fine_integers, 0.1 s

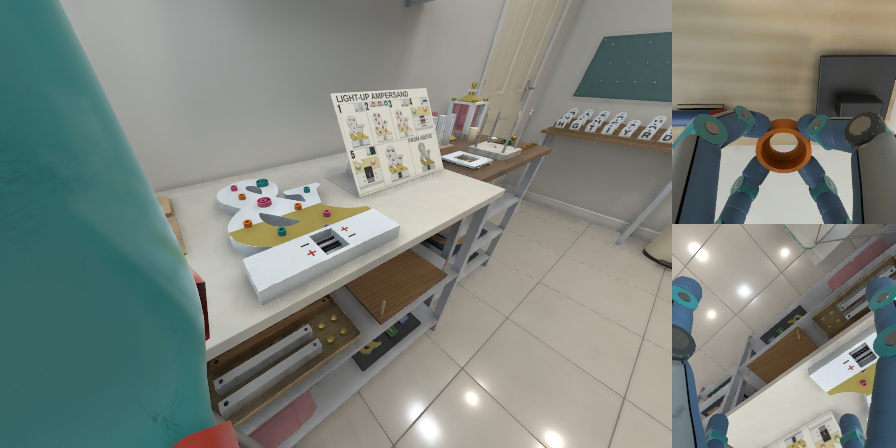R 350 47 383, 0 0 -100, 0 100 0, 126, tips 0 -73 123, 72 0 123, 0 72 123, -72 0 123. L 8 576 59, 0 1 -100, 73 68 1, 31, tips 0 21 122, 22 0 123, 0 -23 122, -22 0 122. Base. Head 52 34. Camera 130 69 318, 51 65 -56, 78 -62 0
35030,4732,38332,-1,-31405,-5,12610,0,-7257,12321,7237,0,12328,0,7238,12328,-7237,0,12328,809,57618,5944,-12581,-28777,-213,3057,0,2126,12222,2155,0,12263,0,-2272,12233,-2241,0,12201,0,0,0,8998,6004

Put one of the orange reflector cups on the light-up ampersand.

35046,4742,38325,-1,-31407,-6,12610,0,-7253,12323,7235,0,12329,0,7235,12329,-7235,0,12329,4076,58492,9038,-12582,-28774,-180,1616,0,1289,11894,898,0,11725,0,-1008,11699,-1141,0,11800,-1,-1,0,8977,5974
